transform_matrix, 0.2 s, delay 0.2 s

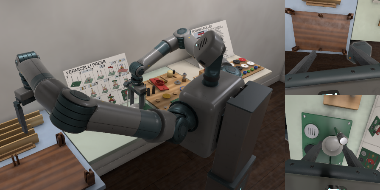R 548 -119 39, 0 0 -100, 98 -22 0, 78. L 501 520 340, 0 0 -100, 0 -100 0, 128. Base. Camera -373 969 1080, 52 -65 -56, -77 -64 3
right matrix: 0.216 0.976 -0.004 0.548 0.976 -0.216 0.001 -0.119 0.000 -0.004 -1.000 0.039; gripper: 0.078
left matrix: 1.000 0.001 -0.002 0.501 0.001 -1.000 -0.002 0.520 -0.002 0.002 -1.000 0.340; gripper: 0.128
base: 0.000 0.000 0.000

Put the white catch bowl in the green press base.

right matrix: 0.216 0.976 -0.003 0.548 0.976 -0.216 0.001 -0.119 0.001 -0.003 -1.000 0.038; gripper: 0.090
left matrix: 1.000 0.001 -0.001 0.501 0.001 -1.000 -0.002 0.520 -0.001 0.002 -1.000 0.340
